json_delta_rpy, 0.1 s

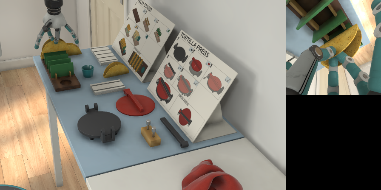R 505 87 154, 6 18 -98, 34 92 19, 2, tips 0 -6 146, 91 -29 144, 6 9 147, -6 8 148, -91 -30 144. Base. Camera -405 -1448 921, 59 62 -51, 73 -68 3

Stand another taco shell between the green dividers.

{"arm": {"position": {"x": -1.1, "y": 0.5, "z": -7.9}, "rotation": {"roll": 0.1, "pitch": -1.1, "yaw": 0.0}, "grip": 0.00}}
